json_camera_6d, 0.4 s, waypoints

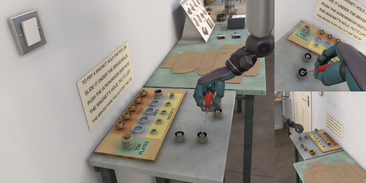R 217 48 849, -6 95 32, -93 -17 34, 7, tips 15 36 124, 23 56 125, 6 59 125, -11 43 56, -22 42 51. Base. Camera 554, -15 -88 -44
{"arm": {"position": [0.217, 0.048, 0.849], "rotation": [-0.374, 0.271, -0.887, -0.925, -0.174, 0.337], "gripper": 0.007, "thumb": [0.015, 0.036, 0.124], "index": [0.023, 0.056, 0.125], "middle": [0.006, 0.059, 0.125], "ring": [-0.011, 0.043, 0.056], "little": [-0.022, 0.042, 0.051]}, "base": [0.000, 0.000, 0.000]}

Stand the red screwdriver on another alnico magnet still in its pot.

{"arm": {"position": [0.195, 0.060, 0.830], "rotation": [-0.348, 0.516, -0.783, -0.926, -0.058, 0.374], "gripper": 0.000, "thumb": [0.013, 0.049, 0.120], "index": [0.022, 0.055, 0.125], "middle": [0.005, 0.047, 0.119], "ring": [-0.011, 0.043, 0.055], "little": [-0.022, 0.042, 0.051]}, "base": [0.000, 0.000, 0.000]}
